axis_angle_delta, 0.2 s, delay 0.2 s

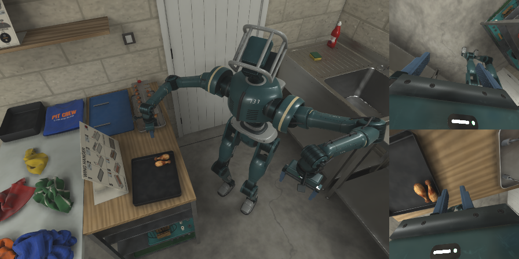R 438 -428 958, 3 -2 -100, -61 -80 0, 28. L 352 411 1171, 0 0 -100, 0 -100 0, 110. Base. Camera 910 445 1998, -47 -49 -73, -68 74 -6

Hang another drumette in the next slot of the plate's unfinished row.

right position: 5.1 6.2 -5.4; rotation: 0.48 0.71 -0.52 1.5
left position: 0.0 0.0 0.0
base: 0.0 0.0 0.0
